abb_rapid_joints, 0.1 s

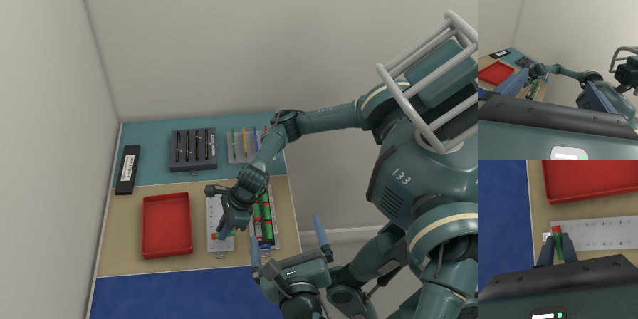R joints 64 23 -68 99 -135 91 57, 530 -54 913, 43 5 -90, 15 -99 1, 17. L joints 48 50 1 101 -44 85 -15, 397 235 1263, 3 -100 -7, -95 -5 32, 110. Torso joints 381. Base. Camera 479 796 1996, -1 -72 -69, -100 6 -5
T_ROB_R: MoveAbsJ [64.4,22.8,-68.3,99.0,-134.7,91.0,57.4], vmax, fine, tool0;
T_ROB_R: g_MoveTo 17.2;
T_ROB_L: MoveAbsJ [48.0,49.7,1.3,100.7,-44.4,85.0,-14.8], vmax, fine, tool0;
T_ROB_L: g_MoveTo 110.0;
Set_torso [381.3];
Set_base [0.0,0.0,0.0];

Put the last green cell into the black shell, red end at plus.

T_ROB_R: MoveAbsJ [64.5,26.0,-68.0,102.2,-130.7,88.6,48.8], vmax, fine, tool0;
T_ROB_R: g_MoveTo 12.3;
